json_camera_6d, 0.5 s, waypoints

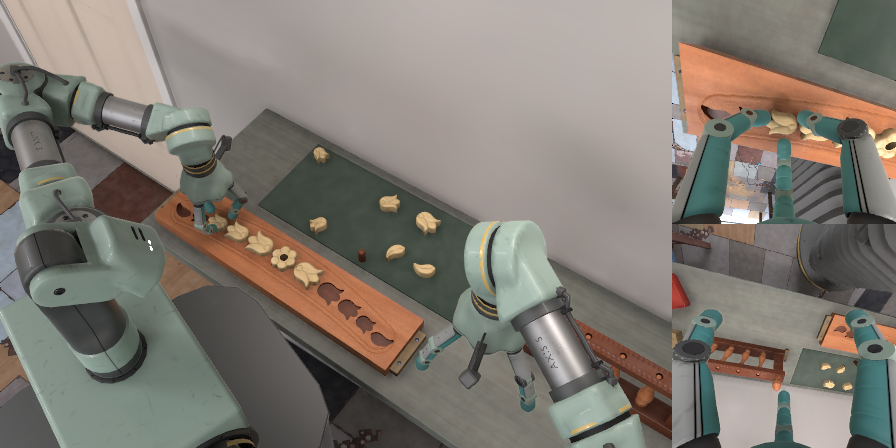R 197 175 946, 7 58 81, -57 -64 51, 142, tips 0 -82 147, 71 41 147, -71 41 147. L -227 -16 1369, 7 58 81, 98 -17 4, 36, tips 0 26 147, 23 -13 147, -22 -13 147. Base. Camera 1134, -7 -58 -81
{"right": {"position": [0.197, 0.175, 0.946], "rotation": [-0.816, 0.499, -0.291, -0.574, -0.640, 0.511], "gripper": 0.142, "thumb": [0.000, -0.082, 0.147], "index": [0.071, 0.041, 0.147], "middle": [-0.071, 0.041, 0.147]}, "left": {"position": [-0.227, -0.016, 1.369], "rotation": [-0.163, -0.795, 0.584, 0.984, -0.173, 0.039], "gripper": 0.036, "thumb": [0.000, 0.026, 0.147], "index": [0.023, -0.013, 0.147], "middle": [-0.022, -0.013, 0.147]}, "base": [0.000, 0.000, 0.000]}

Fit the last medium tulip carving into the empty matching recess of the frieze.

{"right": {"position": [0.198, 0.176, 0.946], "rotation": [-0.816, 0.500, -0.290, -0.574, -0.640, 0.510], "gripper": 0.142, "thumb": [0.000, -0.082, 0.147], "index": [0.071, 0.041, 0.147], "middle": [-0.071, 0.041, 0.147]}, "left": {"position": [-0.136, -0.036, 1.338], "rotation": [-0.486, -0.688, 0.539, 0.871, -0.431, 0.236], "gripper": 0.045, "thumb": [0.000, 0.030, 0.146], "index": [0.027, -0.016, 0.146], "middle": [-0.026, -0.015, 0.146]}, "base": [0.000, 0.000, 0.000]}
